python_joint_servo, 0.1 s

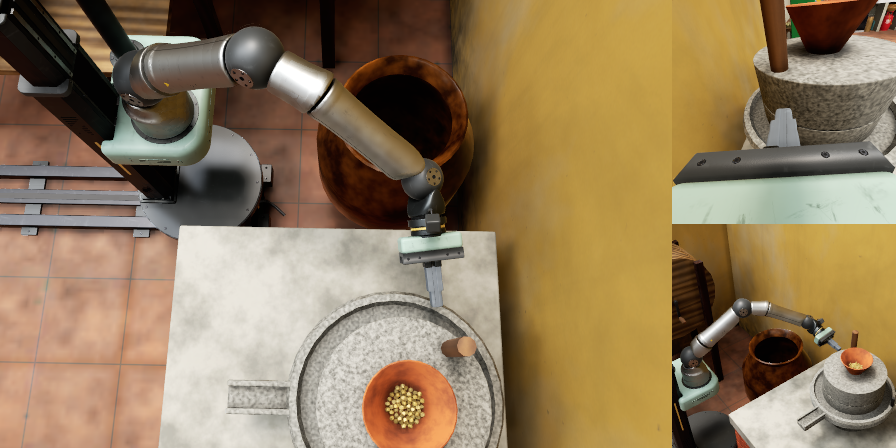R joints 16 46 -12 73 96 -50 -66, 653 -461 951, 14 -96 -26, -99 -15 0, 0. Torso joints 356. Base. Camera 473 -581 1944, -1 25 -97, 100 3 0
arm.servo_j([0.283, 0.801, -0.206, 1.272, 1.674, -0.877, -1.151])
arm.gripper.move(0.000)
torso.move(0.356)
base.move(0.000, 0.000, 0.000)

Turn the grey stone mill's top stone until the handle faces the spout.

arm.servo_j([0.290, 0.837, -0.196, 1.204, 1.729, -0.942, -1.194])
